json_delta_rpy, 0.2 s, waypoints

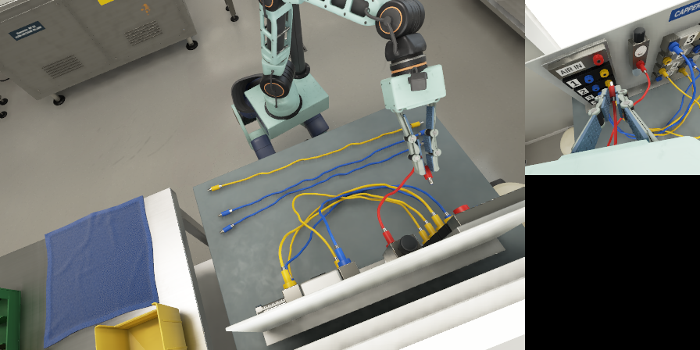R 622 64 303, 74 -20 -64, -26 -97 1, 14. Camera 803 -270 934, -47 5 -88, 45 87 -19

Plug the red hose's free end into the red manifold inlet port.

{"arm": {"position": {"x": 33.2, "y": 7.8, "z": 6.0}, "rotation": {"roll": -0.1, "pitch": -0.3, "yaw": 7.4}, "grip": 0.00}}
